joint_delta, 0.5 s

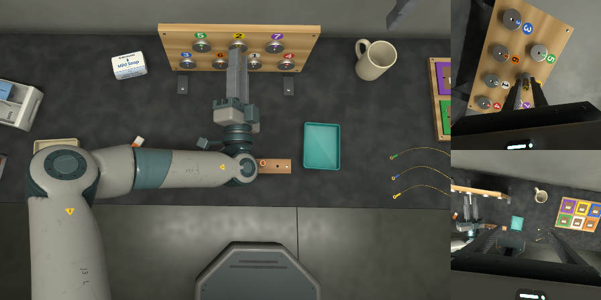R joints 90 25 -64 76 83 -116 50, 699 -182 457, 0 0 -100, 0 -100 0, 128. L joints 69 26 -116 99 -30 -86 -118, 752 120 218, 100 0 0, 0 53 85, 26. Torso joints 894. Camera 395 143 928, 20 1 -98, 2 -100 0

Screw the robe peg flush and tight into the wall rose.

R501500500499500499500500 L505500490512503487498524 T499
